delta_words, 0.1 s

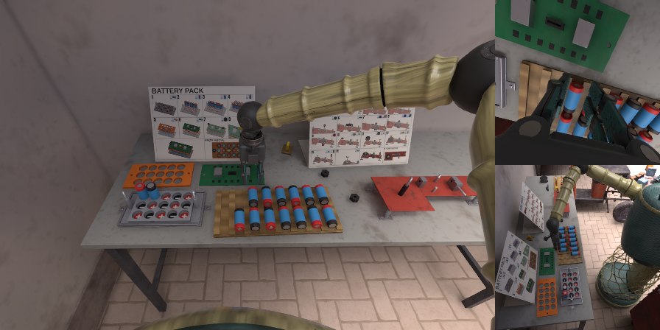R 15 584 564, 1 100 -6, 100 -1 5, 36. Base. Camera 667, 0 69 73, 100 0 0

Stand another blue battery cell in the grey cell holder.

R down 5 tipaway 0
